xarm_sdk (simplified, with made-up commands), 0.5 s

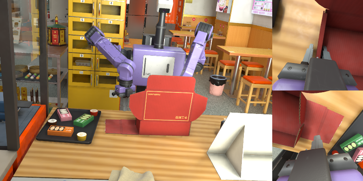R 528 -204 99, 0 0 -100, 54 -84 0, 0. L 515 123 34, 45 8 -89, 6 -100 -6, 30. Base. Camera 1853 -228 650, -95 6 -32, 3 100 8
right.set_servo_cartesian([527.6, -204.3, 99.4, -179.9, -0.3, 32.6])
right.set_gripper_position(0)
left.set_servo_cartesian([515.2, 123.4, 34.4, -175.9, -26.6, 1.3])
left.set_gripper_position(267)
base.move(0.0, 0.0, 0.0)

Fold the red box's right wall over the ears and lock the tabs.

right.set_servo_cartesian([539.9, -303.8, 30.1, -179.8, 0.3, 4.2])
left.set_servo_cartesian([517.0, 118.8, 105.6, -178.4, -8.5, 3.1])
base.move(-0.1, 0.0, 0.0)
